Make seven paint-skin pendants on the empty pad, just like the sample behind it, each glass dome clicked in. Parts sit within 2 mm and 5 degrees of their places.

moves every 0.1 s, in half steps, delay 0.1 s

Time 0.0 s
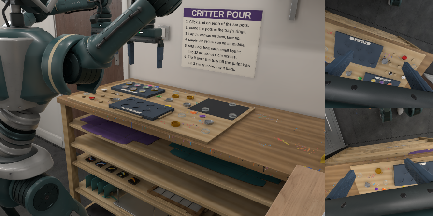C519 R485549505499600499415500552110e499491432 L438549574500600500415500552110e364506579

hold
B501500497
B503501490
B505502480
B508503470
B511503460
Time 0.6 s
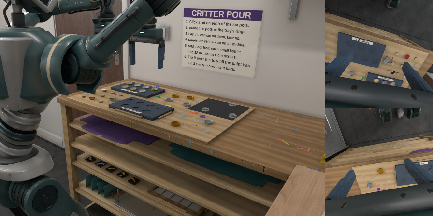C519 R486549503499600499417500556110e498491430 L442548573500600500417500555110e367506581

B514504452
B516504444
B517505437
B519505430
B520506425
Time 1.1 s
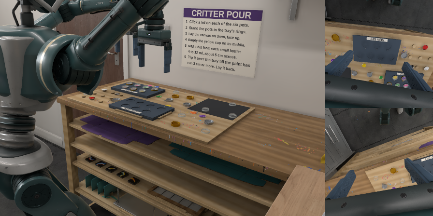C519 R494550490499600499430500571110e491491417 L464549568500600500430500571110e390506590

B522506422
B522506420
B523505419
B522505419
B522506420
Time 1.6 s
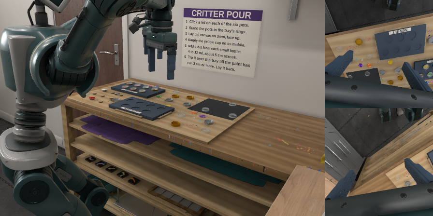C519 R499549469499600500454500589110e475491401 L494549552500600500454500589110e429506595

B521506423
B520505427
B519505432
B517505439
B515504446
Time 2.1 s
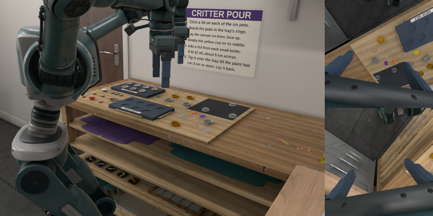C519 R498550449499600500480500598110e456491389 L516549530500600500479500598110e466506589

B513503454
B510503463
B507503472
B504502482
hold
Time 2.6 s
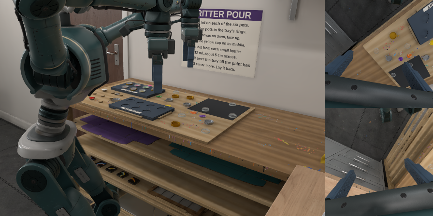C519 R496550439499600500494500600110e444491386 L525549517500600500494500600110e486506581

hold
hold
hold
hold
L498510521500494500460
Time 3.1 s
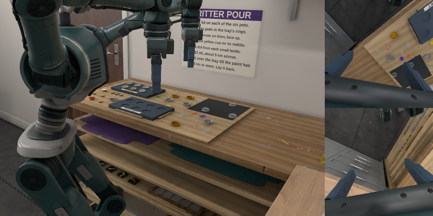C519 R495549439499600500495500600110e443491386 L525549517500600500494500600110e487506581

L499522547500488500460
L499536580500478500460
L498546602500472500460
L497552614500470500464
L497554615501470502500e456530586
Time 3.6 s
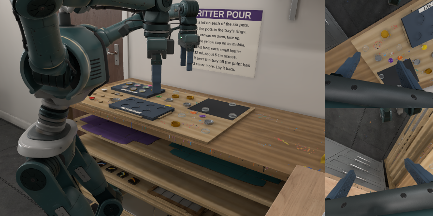C519 R495550439499600500495500600110e443491386 L524557535501600500477500597075e483510594

L497554614501468502500e451528577
L498554611500468500500e447532572
L498554613500470500500e447536566
L498554613500470500500
L497556614500470500500
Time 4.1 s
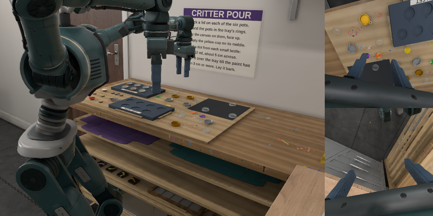C519 R495549439499600500495500600110e443491385 L523572565500600500450500587053e470519615

L497558614500470500500
L497560614500468500500
L498560613502468499500
L498560613502470499500e457526526
L498560613501470502500e461518520
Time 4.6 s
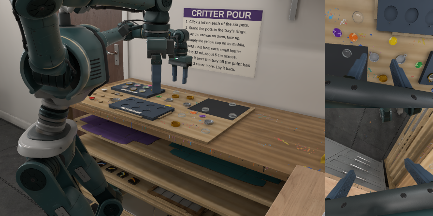C519 R495549439499600500495500600110e443491386 L522588596500600500428500569053e455529627

L498562613500468500500
L498562613502468499500
L498562613502470499500
L497560609500470500500
L498548587500476500500
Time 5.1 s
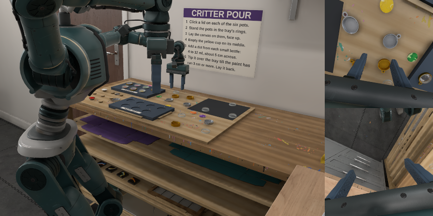C519 R495549439499600500495500600110e443491385 L521605627500600500411500545053e447535631

L499534560502484499500
L500516529502492499500
hold
L502500499
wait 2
L500502496
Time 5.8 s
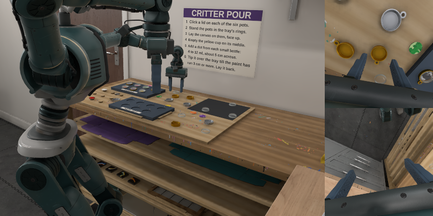C519 R495549439499600500495500600110e443491386 L520611638500600500407500536053e448538631

L500508489
L499522492
L499534498
L500530500
L500518500
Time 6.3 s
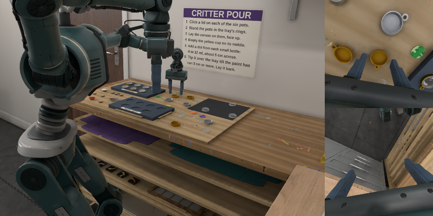C519 R495550439499600500495500600110e443491386 L520615636500600500407500536053e448539631

hold
L500502500
L500500500500500500484
hold
hold
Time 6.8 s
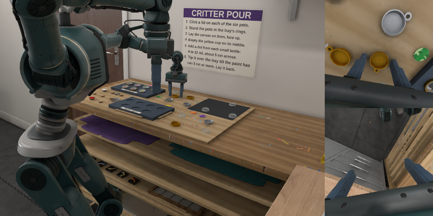C519 R495549439499600500495500600110e443491386 L520617636500600500407500536049e449540631

hold
hold
L500500500500500500494
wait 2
L500484500
L497470497
L480466489500502500500
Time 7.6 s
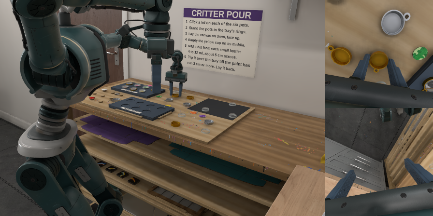C519 R495550439499600500495500600110e443491386 L520615636500600500407500536040e449540631

L455472479500506500500
L424480462500510500500
L400486449500512500500
L388480443498514501500
L386472442498514501500
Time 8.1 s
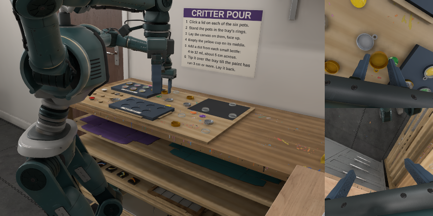C519 R495549439499600500495500600110e443491386 L502609627500600501410500543040e432539635

L386480442498514501500e393522496
L386496442499514503500e398526489
L386508442499514503500e401526481
L391510444499514503500e399524476
L411512455498512501500
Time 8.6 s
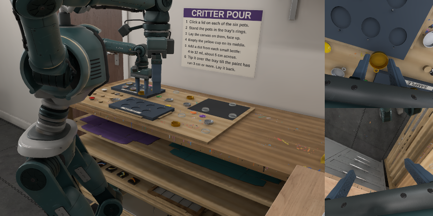C519 R495549439499600500495500600110e443491386 L472607611500600500416500554040e403545633

L439510468500508500500
L469508485501504502500
hold
hold
L500500500
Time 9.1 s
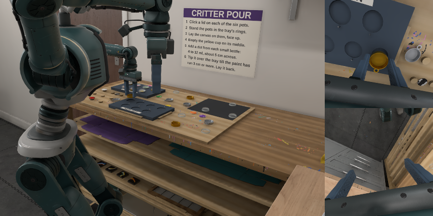C519 R495549439499600500495500600110e443491386 L461608605500600500419500559040e390547629

L500502500
L498512501
L496522502500502500500
L498524501
L501520502
L500514500
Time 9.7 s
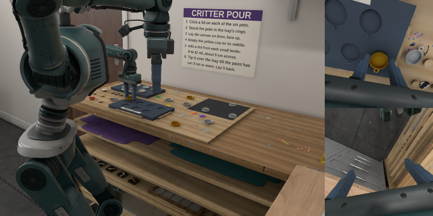C519 R495549439499600500495500600110e443491386 L461612606500600500420500559040e391546629

L500508500
L500504500
L500502500500500500510
L500500500500500500507
hold
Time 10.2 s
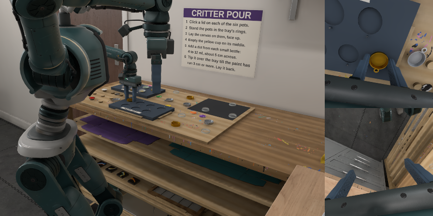C519 R495549439499600500495500600110e443491386 L461614606500600500419500559041e391546629

hold
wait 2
L500486500
L503472501500498500506e492512497
L515466504500484500500e508508503
L531468510500466500500e529502511
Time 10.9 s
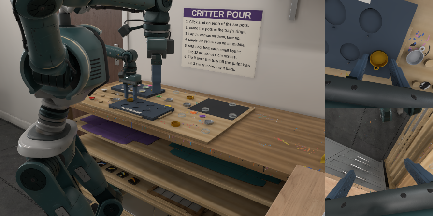C519 R495549439499600500495500600110e443491386 L461611606500600500419500559047e390547629

L554476513500442500500e551494521
L571486516500422500500e574490523
L581494518500414500500e581484523
L581496518500412500500
L581496518500410500500
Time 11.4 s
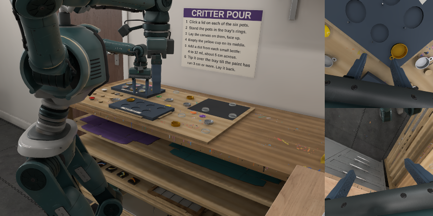C519 R495549439499600500495500600110e443491386 L476606610500600500400500507053e405545634

L579500519500410500500
L579516519500412500500
L582528520499412498500
L579526519499412498500
L576516518502416499500
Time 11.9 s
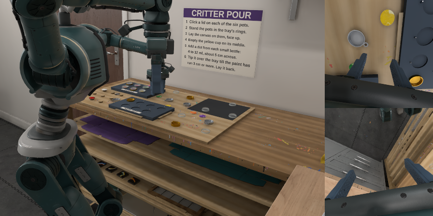C519 R495550439499600500495500600110e443491386 L498609615499600499427499431053e427539635

L561512514502432499500
L543512511502452499500
L522508505499476498500
L507502501499492498500
hold
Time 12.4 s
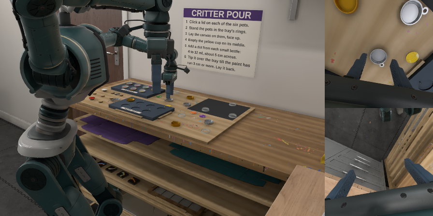C519 R495550439499600500495500600110e443491386 L512612618500600500473500404053e441538633

hold
L501514502
L501528502
Re498500501 L498526501e510498498
L498516501
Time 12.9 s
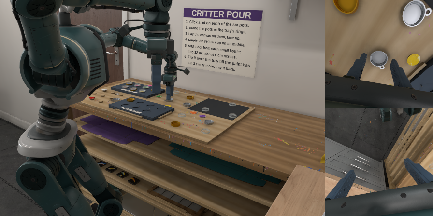C519 R495549439499600500495500600110e443491386 L512615619500600500473500404053e441539633

L500506500
hold
hold
L500500500500500500484
hold
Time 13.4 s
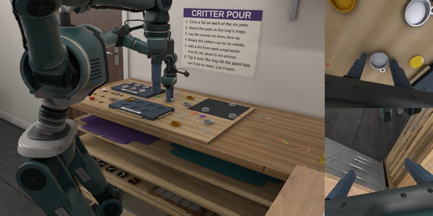C519 R495549439499600500495500600110e443491386 L512617619500600500473500404053e442538633

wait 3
L500500500500500500496
hold
hold
L500486500
L499472498500504500500
L490468493500518500500
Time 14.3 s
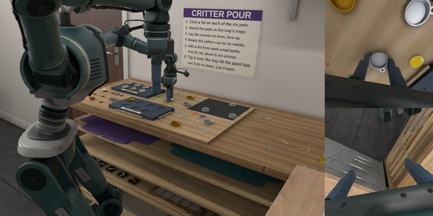C519 R495550439499600500495500600110e443491386 L512616619500600500473500404040e441538633

L480474489500538500500
L465482481501564502500
L455488474500586500500
L451494470500596500500
L449494470500596500500
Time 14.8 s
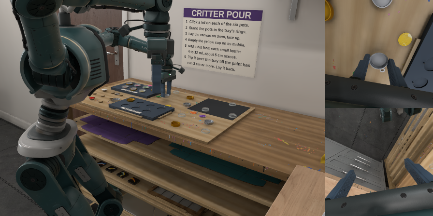C519 R495550439499600500495500600110e443491386 L505610615500600500434500425040e434538635

L449484470500596500500
L449474470500598500500
L448480469501598502500
L448494469501596502500
L449504470498596501500
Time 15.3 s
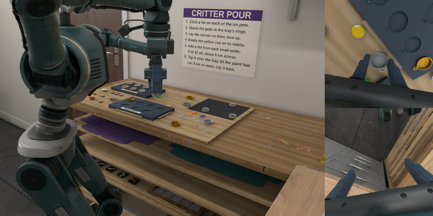C519 R495549439499600500495500600110e443491386 L491606606500600500400500506040e423540636

L449506470498598501500
L451506470500598500500e465510496
L452506471501594502500e467514495
L461506478501574502500
L475508483500552500500
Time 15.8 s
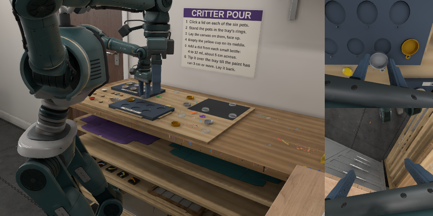C519 R495550439499600500495500600110e443491386 L478607598500600500442500581040e413543635

L487506491498528501500
hold
L500500500
hold
L500502500
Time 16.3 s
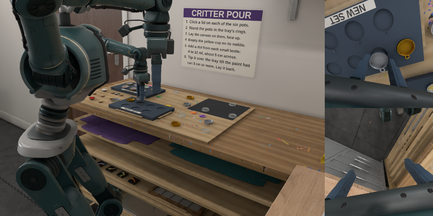C519 R495550439499600500495500600110e443491386 L474608596500600500463500593040e411544635

L498512501
L498522501
L498524501
L500520500
L500514500
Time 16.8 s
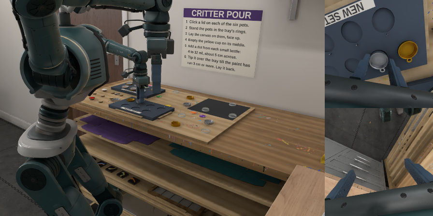C519 R495549439499600500495500600110e443491386 L474613596500600500463500593040e412543635

L500508500
L500504500
L500502500502500499510
L500500500502500499508
L500500500
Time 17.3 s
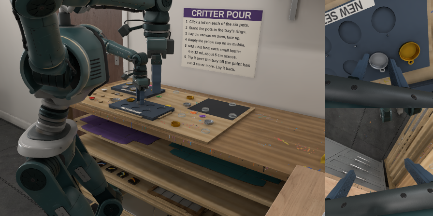C519 R495549439499600500495500600110e443491386 L474614596500600500463500593048e412543635

hold
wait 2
L500486500
L504472500500500500505
L521466502500492500500
L544468504498482501500
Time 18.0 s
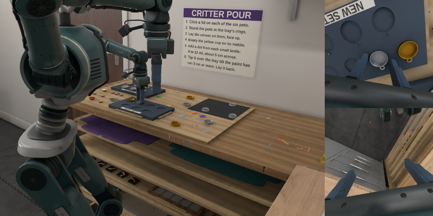C519 R495549439499600500495500600110e443491386 L474611596500600500463500593048e412543635

L576476507498470501500
L601486509500462500500
L613494508500458500500
L614498510500456500500e604470481
L612512510500456500500e601474476
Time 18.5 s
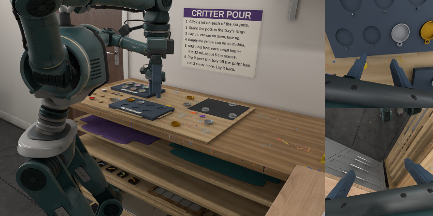C519 R495550439499600500495500600110e443491386 L495606598500600500439500579053e431539635

L615524511502456499500
L614526510500456500500
L610518509499458498500
L587514507501466497500
L559516504501478497500
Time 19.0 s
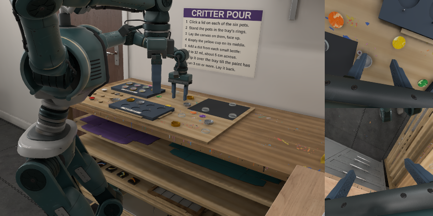C519 R495549439499600500495500600110e443491386 L526610601499600500412499548053e458535626

L530512504499488498500
L508504503500496500500
hold
hold
hold
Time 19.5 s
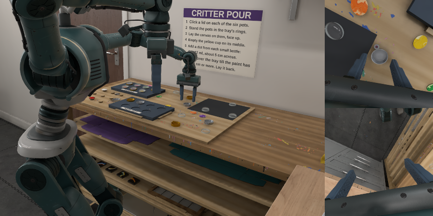C519 R495549439499600500495500600110e443491386 L534612602500600500408500538053e465536622

hold
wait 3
L498516501
L497528499
L497526499
L500516500
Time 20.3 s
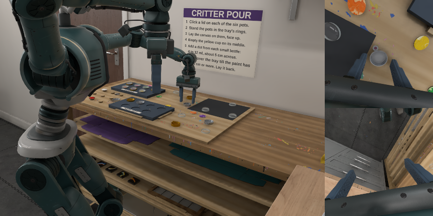C519 R495550439499600500495500600110e443491386 L533615602500600500408500538053e465537622

hold
hold
L500500500500500500485
hold
hold
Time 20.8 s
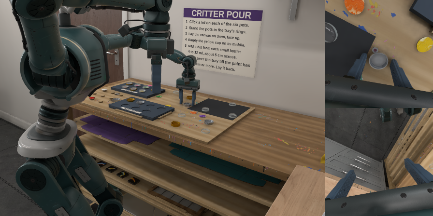C519 R495549439499600500495500600110e443491386 L533617602500600500408500538050e465538622

hold
hold
L500500500500500500496
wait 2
L500484500
L499470498500498500500
L489468496500482500500
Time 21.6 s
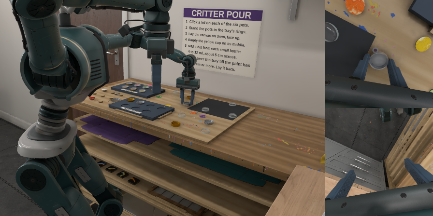C519 R495550439499600500495500600110e443491386 L533615602500600500408500538040e465538622

L475474494500464500500
L457482489500438500500e467484519
L443490482500418500500
L437494478500408500500
L438492480501406502500
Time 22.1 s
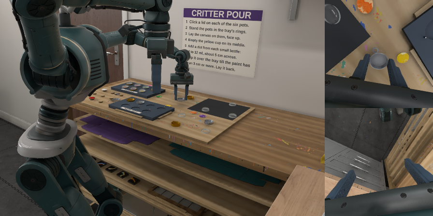C519 R495549439499600500495500600110e443491386 L523610598501600500401501488040e458534626

L438482480499406503500
L440474479498406501500
L438482480500404500500
L438494480501404502500e460500514
L438502480501406502500e460502514
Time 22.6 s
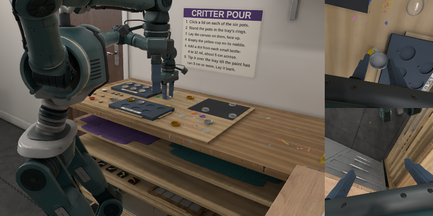C519 R495549439499600500495500600110e443491386 L507606593500600500445500416040e446535632

L438506480500406500500e459510512
L438508480500406500500e462510508
L441508481498408501500
L453508484498426501500
L466508489501450502500
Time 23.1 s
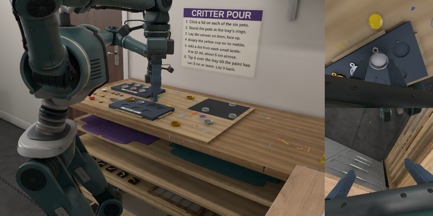C519 R495550439499600500495500600110e443491386 L491608587501600500526499404040e435537634

L484506494501474502500
hold
L500500500
L500498500500500500500
L500502500
L500512500
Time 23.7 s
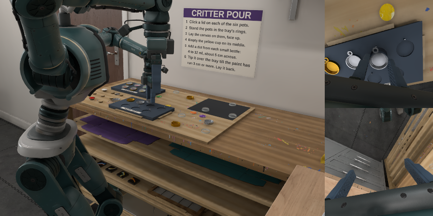C519 R495549439499600500495500600110e443491386 L488608586500600500542500409040e433538635

L500524500
L500526500
L501520502
L500514500
L500508500
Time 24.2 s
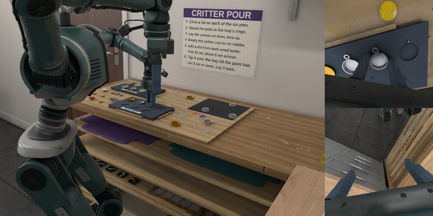C519 R495549439499600500495500600110e443491386 L488614586500600500542500409040e434539635

L500504500
L500502500500500500510
L500502500500500500507
hold
hold
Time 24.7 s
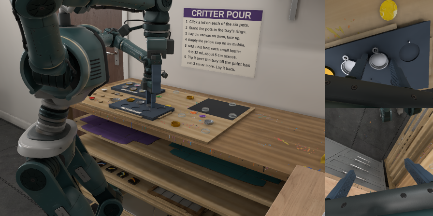C519 R495550439499600500495500600110e443491386 L487615586500600500542500409047e434539635

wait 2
L500486500
L503470503500502500506
L518464516500510500500
L539466533500520500500
L568476557500532500500
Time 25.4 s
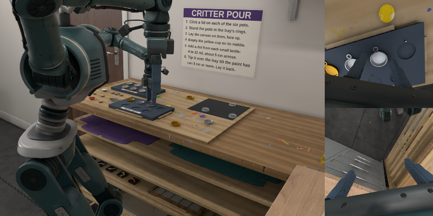C519 R495549439499600500495500600110e443491386 L489610587500600500539500408053e433538635

L591488575500544500500
L602506583500550500500e551486488
L602520585499550498500e564488482
L602518585499550498500e569490478
L601510586502550499500
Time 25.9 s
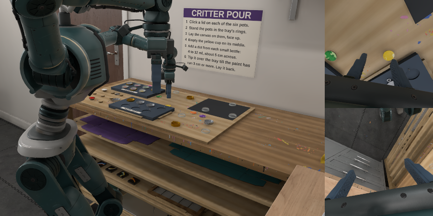C519 R495549439499600500495500600110e443491386 L512608607500600499502499400053e444536632

L600508584502550499500
L595510580501548497500
L578514566501538497500
L556516547501528497500
L531512525502516499500
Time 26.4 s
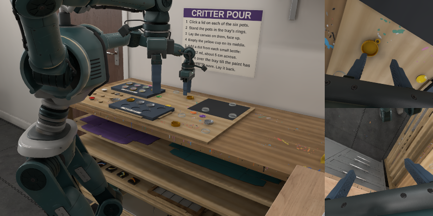C519 R495550439499600500495500600110e443491386 L536611628500600499461499408053e464537623

hold
hold
hold
L498516501
L498528501
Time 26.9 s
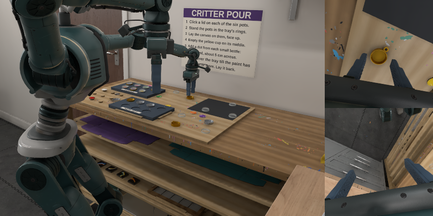C519 R495549439499600500495500600110e443491386 L540612631500600500454500411053e468539620

L500526500
L500516500
hold
hold
L500500500500500500485
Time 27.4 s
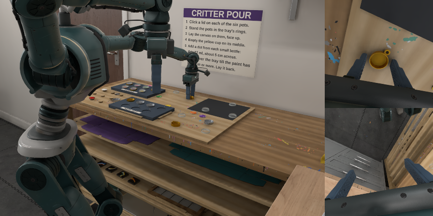C519 R495549439499600500495500600110e443491386 L540617632500600500454500411053e469541619

hold
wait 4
L500500500500500500496
hold
hold
L500486500
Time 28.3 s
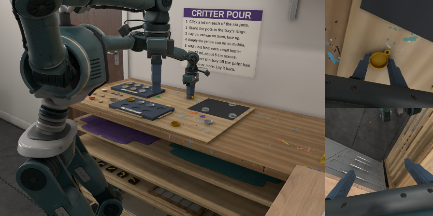C519 R495549439499600500495500600110e443491386 L540617632500600500454500411040e469541619

L499472498500498500500
L488466483500484500500
L474472466500466500500
L456480443500442500500
L446488424498424501500e451478529
